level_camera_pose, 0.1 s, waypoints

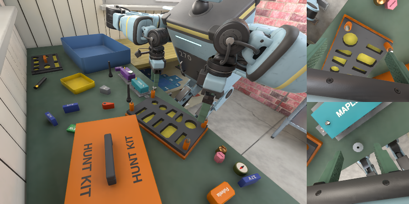R 31 366 637, 0 100 0, -20 0 98, 58. L 185 281 345, 1 100 0, -44 0 -90, 110. Base. Camera 419, 4 62 78, 100 -7 0
R508592409500600500480500598058 L546570336501600500456500410110 B500500500

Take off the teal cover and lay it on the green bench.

R502586408500600500531500595058 L546570336501600499455500411110
